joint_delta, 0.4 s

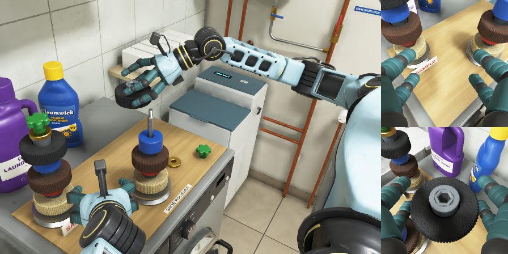R joints 59 50 -49 103 -105 49 -91, 619 -130 269, 63 59 -50, 68 -73 1, 82, tips 19 -49 131, 19 49 131, -19 51 131, -19 -51 131. L joints 81 73 -99 133 -147 27 -40, 493 119 174, 66 -56 -50, -64 -77 0, 70, tips 19 43 131, 19 -43 131, -19 -43 131, -19 43 131. Torso joints 731. Base. Camera 130 452 678, 39 -72 -57, -85 -51 7

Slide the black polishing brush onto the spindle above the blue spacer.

R539505542561659589406501t500500500i500500500m500488500r500513501 L500500500500500501500499t500500500i500500501m500500500r500500500 B500500500
